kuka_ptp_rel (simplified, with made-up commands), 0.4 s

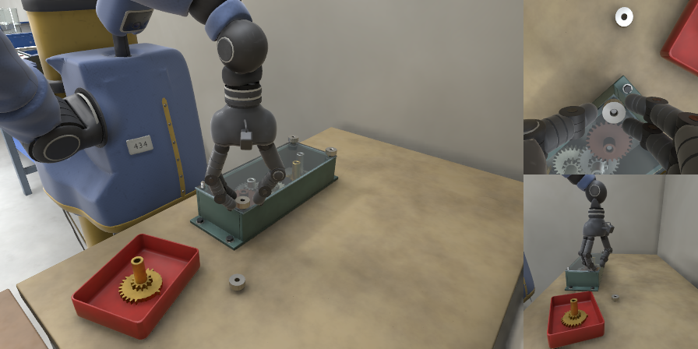R joints 150 26 -126 120 -59 43 -45, 597 -97 926, 0 -1 -100, -72 -70 1, 29, tips 0 -27 176, 15 25 178, -15 25 178. Torso joints 353. Base. Camera 1000 -501 1283, -58 65 -48, 74 67 0

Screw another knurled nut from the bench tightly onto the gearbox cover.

PTP_REL {A1 2.46, A2 -1.71, A3 -3.39, A4 0.21, A5 3.83, A6 1.07, A7 -40.47}
GRIP(28.9)
SET_torso({t1 -1.0})
